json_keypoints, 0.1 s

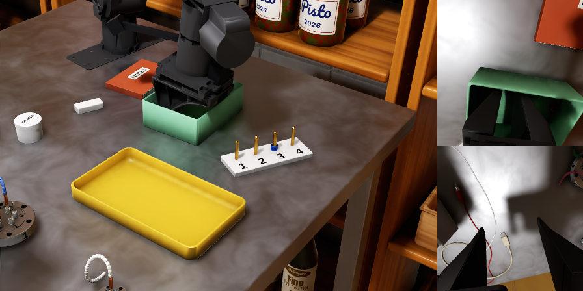R 399 -294 115, -9 2 -100, 2 100 1, 75. L 296 191 17, -12 -2 -99, -19 98 1, 17. Camera 956 -425 547, -55 62 -55, 73 68 3
{"right": {"points": [409.6, -296.3, 234.9, 398.0, -341.8, 114.7, 400.0, -246.9, 116.0]}, "left": {"points": [309.9, 193.3, 136.2, 292.4, 209.6, 17.2, 299.5, 173.2, 16.9]}}

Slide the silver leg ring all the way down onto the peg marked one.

{"left": {"points": [309.9, 193.3, 136.4, 293.5, 204.0, 17.3, 298.4, 178.9, 17.1]}}
